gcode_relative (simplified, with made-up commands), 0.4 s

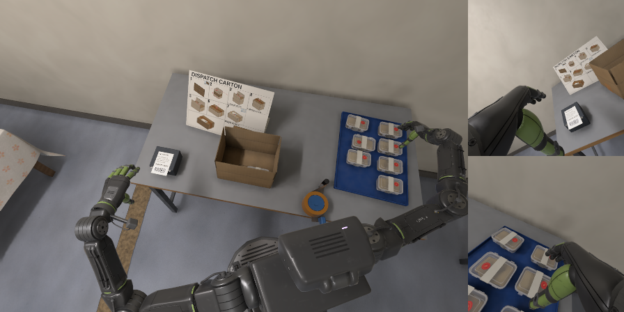R 404 -735 943, 14 22 -97, 84 -55 0, 90, tips 15 -6 125, 21 100 126, 4 99 125, -12 100 121, -28 99 105. L 466 441 1123, 38 -18 -91, -82 38 -42, 96, tips 15 13 123, 21 -105 124, 4 -106 125, -13 -107 122, -28 -104 102. Base. Camera 74 190 1977, 41 -13 -90, -31 -95 0

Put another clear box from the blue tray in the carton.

T1 G91 G1 X1.6 Y-0.7 Z-71.2 A0.0 B0.0 C0.0 S90.1
T2 G91 G1 X0.3 Y0.0 Z-0.1
